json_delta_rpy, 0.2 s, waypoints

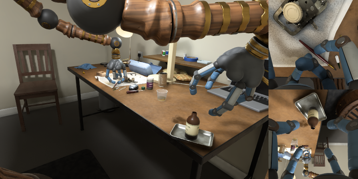R 708 -525 187, -1 51 -86, -72 59 36, 100, tips 0 -60 179, 60 0 179, 0 60 179, -60 0 179. L 786 244 12, 0 0 -100, 72 -69 0, 13, tips 0 16 163, 145 0 158, 0 -16 163, 26 0 113. Camera 197 -811 398, 54 77 -34, 82 -57 2

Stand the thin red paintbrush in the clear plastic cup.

{"right": {"position": {"x": 0.0, "y": -0.1, "z": 0.1}, "thumb": {"thumb_x": 0.0, "thumb_y": -0.7, "thumb_z": 0.7}, "index": {"index_x": -0.2, "index_y": 0.4, "index_z": -0.1}, "middle": {"middle_x": 0.0, "middle_y": 0.1, "middle_z": -0.1}, "ring": {"ring_x": -0.1, "ring_y": 0.0, "ring_z": -0.1}}, "left": {"position": {"x": 0.0, "y": 0.0, "z": 0.1}, "grip": 0.06, "index": {"index_x": 0.8, "index_y": 0.0, "index_z": -0.5}, "middle": {"middle_x": -0.1, "middle_y": 0.3, "middle_z": -0.2}, "ring": {"ring_x": -0.1, "ring_y": 0.0, "ring_z": 0.0}}}
